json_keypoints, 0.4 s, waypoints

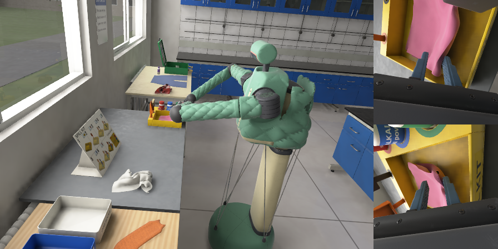R 626 -558 66, 61 -9 -78, -79 0 -62, 30. L 627 -447 65, 58 -31 -75, -79 0 -61, 30. Base. Camera 544 1641 978, -1 -91 -42, -100 -2 8
{"right": {"points": [552.2, -547.8, 159.9, 645.5, -558.1, 81.1, 606.4, -558.3, 50.5]}, "left": {"points": [557.3, -410.1, 154.7, 607.5, -447.4, 49.3, 647.2, -447.3, 80.2]}, "base": [0.0, 0.0, 0.000]}

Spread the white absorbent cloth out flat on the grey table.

{"right": {"points": [534.7, -547.3, 189.9, 628.0, -558.1, 111.3, 589.0, -558.3, 80.7]}, "left": {"points": [540.4, -378.5, 205.2, 590.7, -415.6, 99.7, 630.4, -415.6, 130.6]}, "base": [0.1, 0.1, 0.001]}
